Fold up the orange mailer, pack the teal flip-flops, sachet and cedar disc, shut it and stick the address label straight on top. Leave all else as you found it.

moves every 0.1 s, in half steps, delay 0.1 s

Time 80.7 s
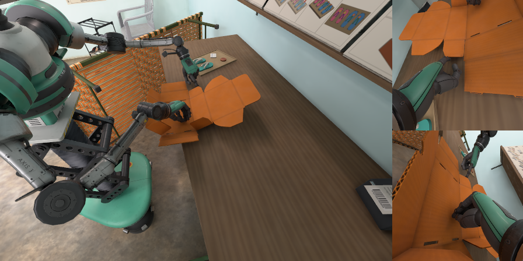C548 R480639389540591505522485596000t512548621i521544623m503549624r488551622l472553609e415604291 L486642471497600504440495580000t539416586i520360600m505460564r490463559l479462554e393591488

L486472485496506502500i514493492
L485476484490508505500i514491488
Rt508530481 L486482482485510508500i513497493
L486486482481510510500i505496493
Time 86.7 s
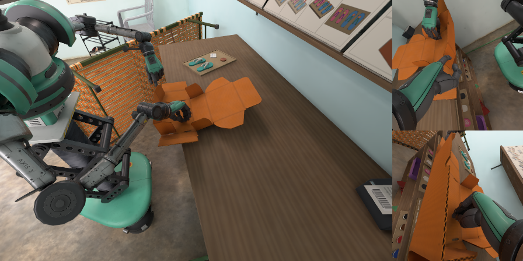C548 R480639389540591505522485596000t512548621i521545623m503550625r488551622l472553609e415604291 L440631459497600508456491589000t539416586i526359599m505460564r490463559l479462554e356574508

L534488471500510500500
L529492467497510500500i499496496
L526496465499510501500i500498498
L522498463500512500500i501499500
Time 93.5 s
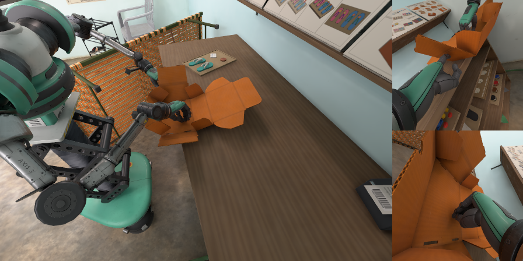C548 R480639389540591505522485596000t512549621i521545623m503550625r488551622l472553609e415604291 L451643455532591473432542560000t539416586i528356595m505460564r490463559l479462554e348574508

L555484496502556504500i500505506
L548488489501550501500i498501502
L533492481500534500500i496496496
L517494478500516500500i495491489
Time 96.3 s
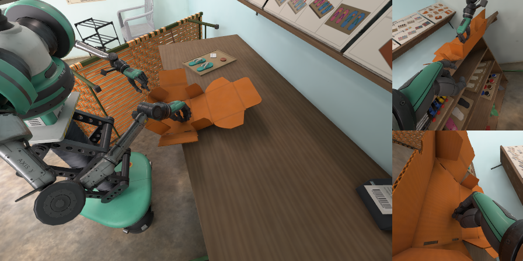C548 R480639389540591505522485596000t512549621i521544623m503550625r488551622l472553609e415604291 L422638453536589473427545551019t529458619i522404625m505445615r489447611l476456596e313573494

L544416454475532504500t491516502m500488504r500487504l499481505
L556424456472526504500r500496501l500492500
L559442464478518504500
L556460470485510502500
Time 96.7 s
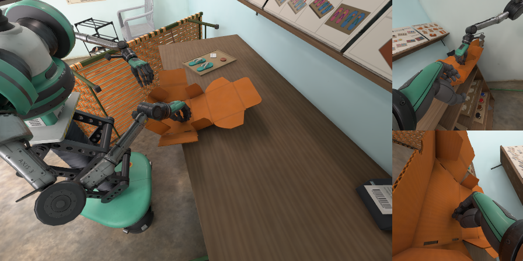C548 R480639389540591505522485596000t512549621i521545623m503550625r488551622l472553609e415604291 L431621442524584451438552558044t515482624i521424625m504424625r487423621l473423609e325577501

L554468473486506501500e572480527
L553476480492504500500e563488519
L552484487499504499500e550512507
L550490486501504499500e544538496
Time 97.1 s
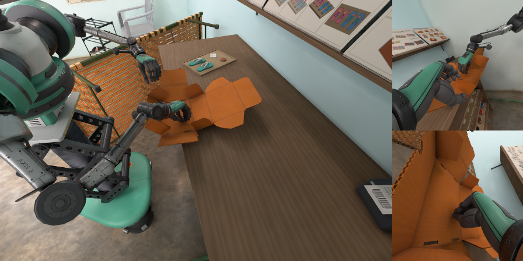C548 R480639389540591505522485596000t512549621i521544623m503550625r488551622l472553609e415604291 L441614437520580444440556558045t515483624i521424625m504424625r487423621l472421609e341573507

L550490486501504499500e540550488
L556490486504506498500e549560482
L578494484517510496500e579570472
L598498483527518494500
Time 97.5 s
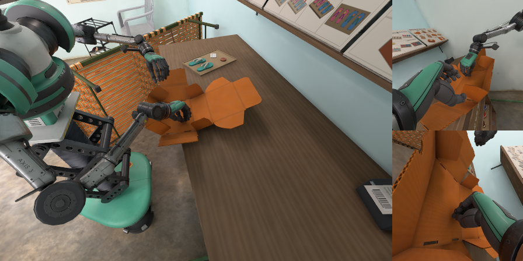C548 R480639389540591505522485596000t512549621i521545623m503550625r488551622l472553609e415604291 L452612435519582446444554563045t515483624i521424625m504424625r487423621l472421609e352583505

L606500487535526491500
L602506492542530489500
L596510495543534491500
L591510498541540491500
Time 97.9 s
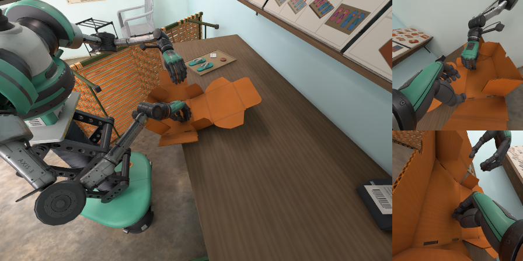C548 R480639389540591505522485596000t512549621i521545623m503550625r488551622l472553609e415604291 L474613433515593466462537585045t515483624i521424625m504424625r487423621l472421609e378592496

L591510498535544494500
L585508495528540496500
L552504496515524498500
hold
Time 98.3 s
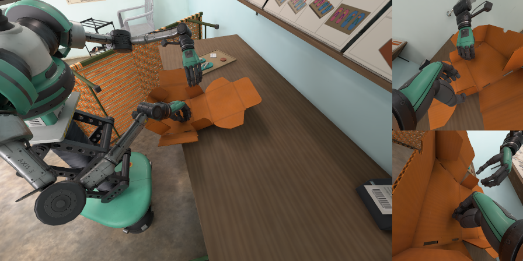C548 R480639389540591505522485596000t512549621i521544623m503550625r488551622l472553609e415604291 L491615433511598484491517598045t515483624i521424625m504424625r487423621l472421609e405586480

L503502503501500499500
hold
L504506501t500497500i500503500m500503500r500503500l500503500
L504518501t500495500i500504500m500505500r500505500l500505500
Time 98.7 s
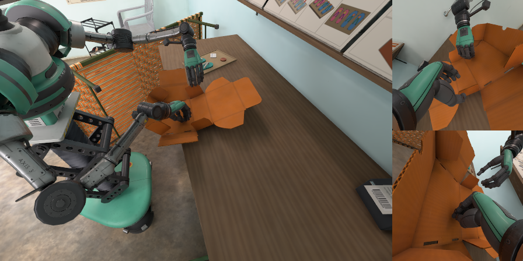C548 R480639389540591505522485596000t512549621i521544623m503550625r488551622l472553609e415604291 L492615433512598485492515598045t515483624i521424625m504424625r487423621l472421609e408584478

L504528504499502501500i500504500r500505500l500505500
L504532504497502500500t500496500i500504500m500504500r500504500l500504500
L504532504t500496500i500502500m500501500
L504534504499502499500t501483496i500508498m500504499
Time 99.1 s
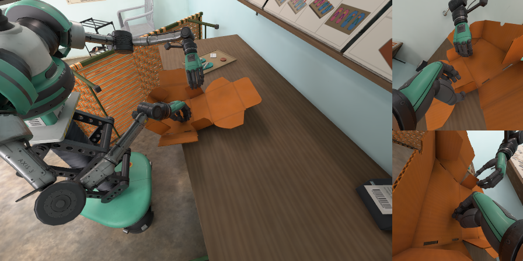C548 R480639389540591505522485596000t512549621i521544623m503550625r488551622l472553609e415604291 L492621434512598484493517598034t515478624i521429625m504429625r487429621l472427609e408585477

L504530504t500498500i500501500m500501500
L504518501t501490497i500506499m500504499
L503506500t499508502i500497501m500499501
hold
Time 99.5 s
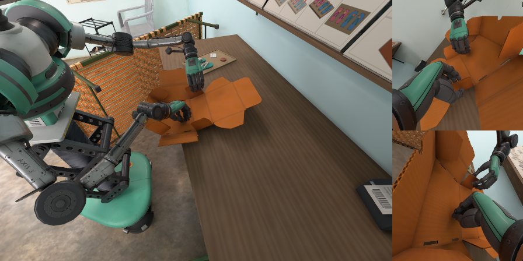C548 R480639389540591505522485596000t512549621i521544623m503550625r488551622l472553609e415604291 L493625434512598484494517598020t516468622i521434624m504432624r487430621l472427609e408587476

hold
L503502500499500501500t500498500i500502500m500503500r500503500l500503500
Lt500495500i500504500m500505500r500505500l500505500
Lm500505500r500505500l500505500
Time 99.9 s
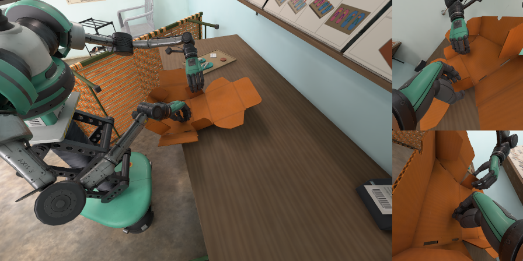C548 R480639389540591505522485596000t512549621i521544623m503550625r488551622l472553609e415604291 L492625434512598483494518598027t515474624i521432625m504432625r487431621l472429609e408587476

Lt500496500i500504500m500505500r500505500l500505500
Lt500497500i500504500m500505500r500505500l500505500
Lt500497500i500504500m500505500r500505500l500505500
Lt500496500i500504500m500505500r500505500l500505500
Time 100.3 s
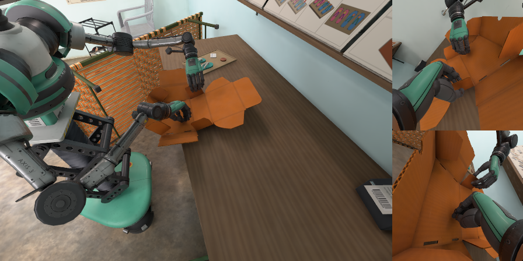C548 R480639389540591505522485596000t512549621i521545623m503550625r488551622l472553609e415604291 L492625434512598483494518598016t515469624i521437625m504439625r487438622l472436609e408587476

Lt500496500i500504500m500505500r500505500l501505500
Lt500496500i500504500m500505500r500505500l501505500
Lt500496500i500504500m500505500r500505500l500505500
Lt500496500i500504500m500505500r500505500l500505500
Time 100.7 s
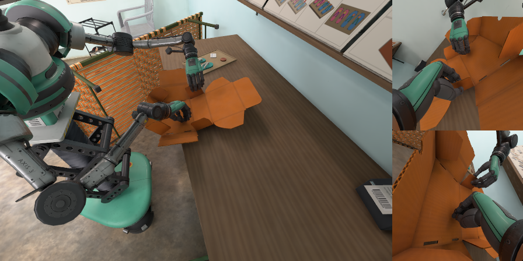C548 R480639389540591505522485596000t512549621i521545623m503550625r488551622l472553609e415604291 L492625434512598483494518598006t515464624i521442625m504445626r487444622l473442609e408587476

Lt500496500i500504500r500504500l500504500
Lt500501500i500505500m500501499
Lt500498499m500502499r500501500l500502500
Lt502482493i499507497m500506497r501503499l500504500
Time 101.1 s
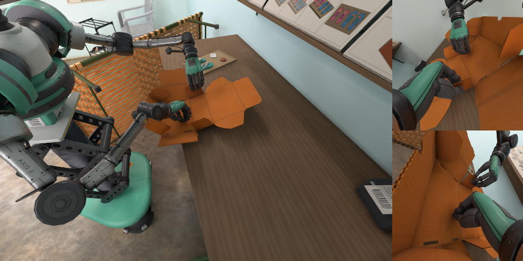C548 R480639389540591505522485596000t512549621i521545623m503550625r488551622l472553609e415604291 L492625434512598483494518598002t515464625i521447625m504447626r487448622l472447609e408587476

Lt504467485i499513493m500509496r501505498
Lt506459477i498518489m501512493r501506497
Lt505462478r501507497
L499500499501500496500t505462478m500513493
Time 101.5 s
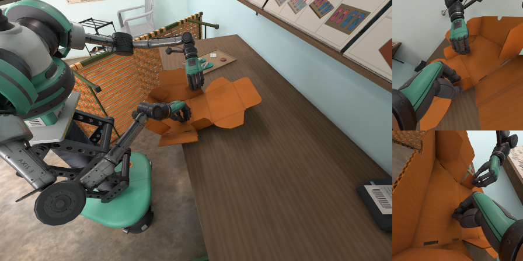C548 R480639389540591505522485596000t512549621i521545623m503550625r488551622l472553609e415604291 L493625434512598483494518598000t516460624i522448624m507448626r487448622l472451609e408587476

L493498499504498490500
L489498498505496486500
L484498497505496483500i497518491m496513493e464510535
L483498495506496481500
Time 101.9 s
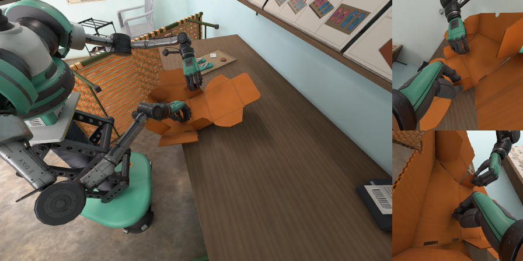C548 R480639389540591505522485596000t512549621i521544623m503550625r488551622l472553609e415604291 L491625434521597486495515599000t516460624i522448624m509448625r487448622l472451609e404589479

L480498495506494481500
L480500495506494478500
L478500494506494478500
L478502494506492478500m497514492r501508496
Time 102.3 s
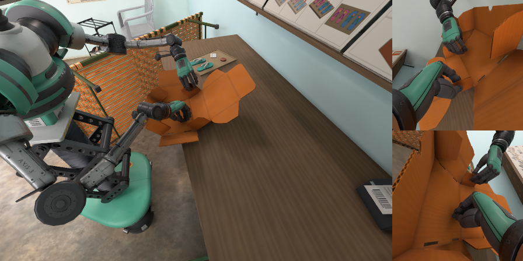C548 R479639389540592505522485596000t512549621i521544623m503550625r488551622l472553609e415604291 L487624433537593492493511599000t516460624i521448624m509448625r487448622l472451609e395591486

L478504494506492476500
L478504494506494476500
L478506494504494477500t507462478m503511494
L481506494504492477500
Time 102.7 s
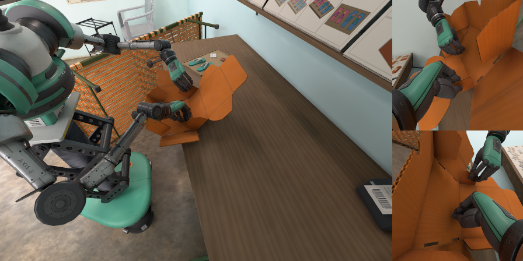C548 R479639389540592505522485596000t512549621i521544623m503550625r488551622l472553609e415604291 L483625432553585499491507599000t514460624i521448624m501448625r486448622l472451609e385593492

L481508494503492479500
L481510494502494480500m501513493
L483512495502496480500
L486514498502496483500
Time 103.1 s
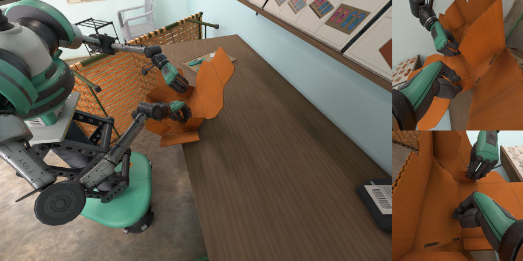C548 R479639389540592505522485596000t512549621i521544623m503550625r488551622l472553609e415604291 L479625431567574504488506599000t515460624i521448624m508448626r486448622l472451609e376594495

L487514496501498487500m497514492
L491512498498500493500
L497508500499500499500
Lt508462478m502512494r503509496
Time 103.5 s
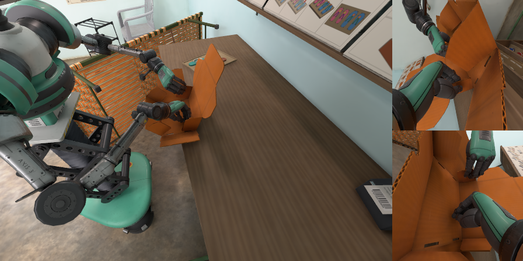C548 R479639389540592505522485596000t512549621i521544623m503550625r488551622l472553609e415604291 L477626430574567505488506599000t514460624i521449624m502448625r486448622l472451609e371595497

hold
hold
R504518496 L500506500r501508496
R504506496 L500508500
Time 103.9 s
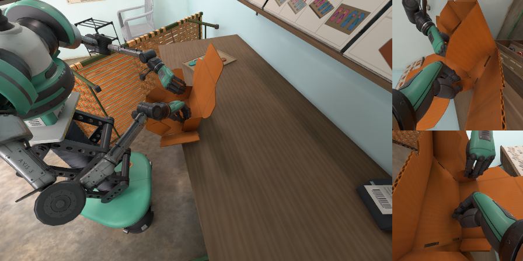C548 R479639389540592505522485596000t512549621i521544623m503550625r488551622l472553609e415604291 L477626430574567505488506599000t514460624i521448624m504448626r488448622l472451609e371595497

R505498497
R507490498
R513488501 L499510501
R519492503 L499510501
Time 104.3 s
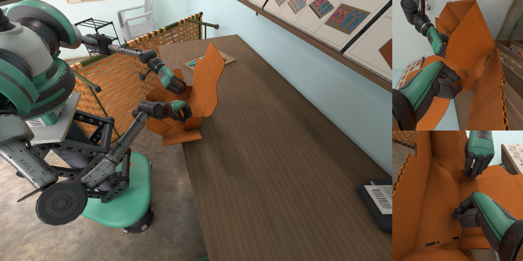C548 R480637389539592504522486597000t512549621i521546623m503550625r488551622l472553609e416603291 L477626430574567505488506599000t514460624i521448625m504448626r488448621l472451609e371595497

R519496506 L503510503
R516500506 L509508502
R519502506 L517510505499498501500
R524500506500498500500 L525510509499496501500
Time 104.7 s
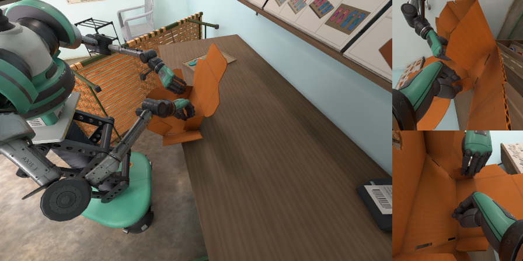C548 R484637390539592504522486597000t512549621i521546623m503550625r488551622l472553609e418603293 L478626430574567505488506599000t514460624i521448625m504448626r487448621l472451609e371595497

R532500507 L532512510
R537502509500498500500 L536512511500498503500
R540502509500498500500 L536512511500498503500t508464479i498520489m501513493r501506497
R539502511500498500500 L537512509
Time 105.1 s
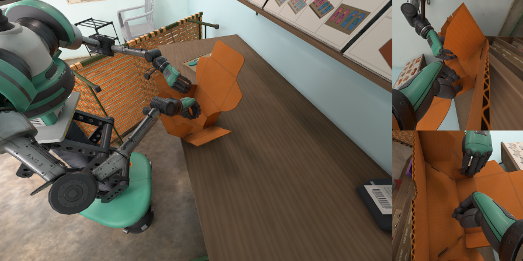C548 R491637391539592505521486597000t512549621i521546623m503550625r488551622l472553609e421602296 L484626432573568506486506599000t515459623i521447625m504448626r488449621l472451609e375596495

R536500508500498500500 L534514509501496501500
R530500508 L530514508
R524502506500498500500 L525514509499498501500
R517502505 L519514506
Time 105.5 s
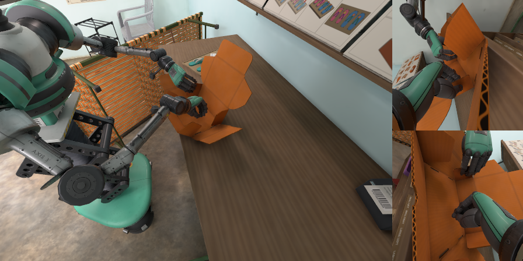C548 R498637393539592505520486597000t512549621i521546623m503550625r488551622l472553609e425601301 L491626433573567507484506599000t516459623i522447625m503449626r488449621l472451609e379596492

R510502504 L513514506
hold
hold
hold
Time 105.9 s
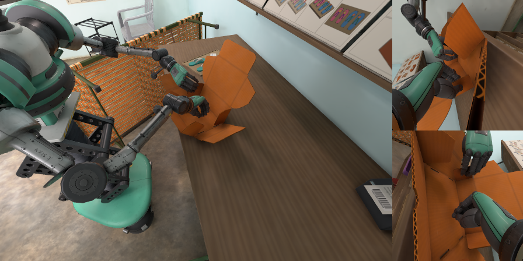C548 R499637393539592505519486597000t512549621i521546623m503550625r488551622l472553609e426601302 L492626434573567507484507599000t516459623i522447625m503449626r488449621l472451609e381597492

Lt506465480r501505498
R503502500
hold
R504502501
hold
R503502500
hold
R496502496
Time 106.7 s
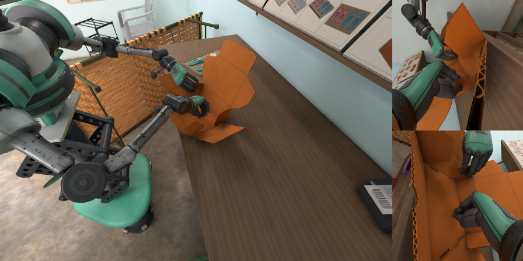C548 R500637393539592505519486597000t512549621i521546623m503550625r488551622l472553609e426601302 L492626434574567507484507598000t516459623i522447625m503449626r488449621l472451609e381597492

R476502484
R462504474
R456504468
R456502468
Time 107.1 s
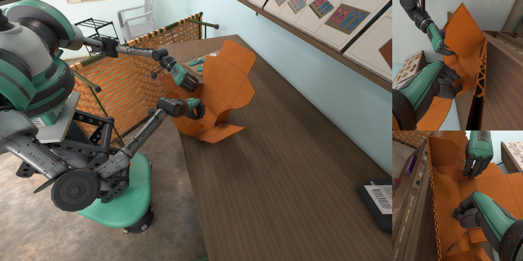C548 R493637389539592505519486597000t512549621i521546623m503550625r488551622l472553609e423601298 L492626434574567507484507598000t516459623i522447625m503449626r488449621l472451609e381597492

R457502470 Li497521489m502513492
R460504475
R470504489
R477502501
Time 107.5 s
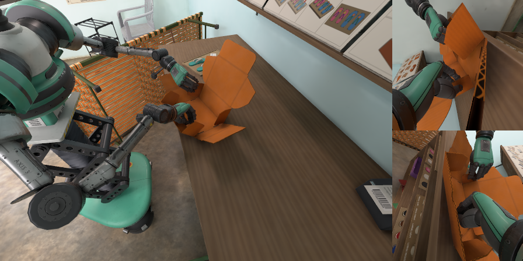C548 R484637383539592506519486597000t512549621i521546623m503550625r488551622l472553609e416600288 L492626434573567507484507599000t515459623i522447625m501449625r488450621l472451609e381597492

R478502507i497481490m502489494r500496500l500496500
R474502508
R469502510 Lm504514492
R469502510t508528482
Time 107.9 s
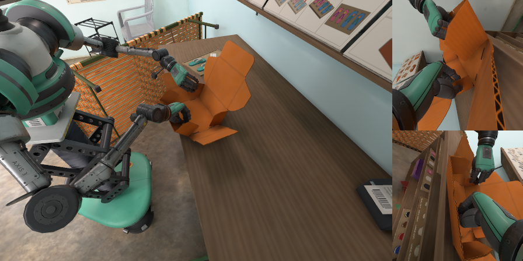C548 R479637385539592505519486597000t512550620i521546624m502550624r488548622l472550609e414601287 L492626434573567507485507599000t515459623i522447624m501448625r488449622l472451609e381597492

R471504511t506519490i498489494m503493497r500503500l500504500
R472504510
R475504510t508528482i498483490m503490494r500503500l500503500
R484502509i498482490m502489494 L502514504500498503500
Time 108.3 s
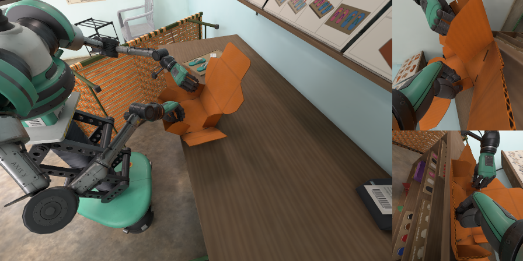C548 R472637387539592505519486597000t513550621i521547624m504551625r488550622l472553609e412602287 L492626434574567507485507599000t515459623i522448624m503448626r488447622l472451609e381597491

R496498507 Li498519490r501508496
R503496505m499487493
hold
R503500500
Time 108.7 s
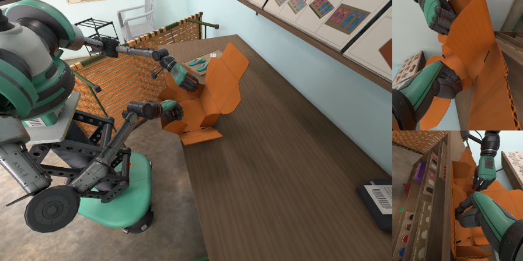C548 R471636388539592505519486597000t513550621i521546624m508553626r488551622l472553609e412603288 L492626434573567507485506599000t514459623i520448624m503448626r488447622l472451609e381597491

hold
hold
R507484504t506526484i498485492m497487493r500501500l500501500
R509466508504502501500t504511494i499497498m497494496r500506500l499506501
